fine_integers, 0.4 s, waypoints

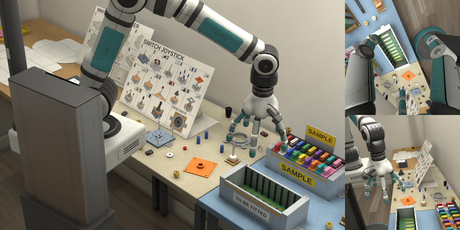R 286 -433 1121, 0 0 -100, 0 100 0, 152, tips 0 -84 148, 80 -26 148, 49 68 148, -49 68 148, -80 -26 148. Base. Camera -980 -1042 2034, 69 50 -52, 59 -81 0
28627,-43263,112085,-1,-31407,-20,15214,0,-8400,14775,7968,-2604,14808,4941,6806,14807,-4941,6806,14807,-7968,-2604,14808,0,0,0

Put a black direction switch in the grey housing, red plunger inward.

28632,-43205,112111,0,-31411,-7,7280,0,-3565,15184,4328,-1431,15214,2737,3663,15213,-2737,3663,15213,-4328,-1431,15214,-1,-6,0
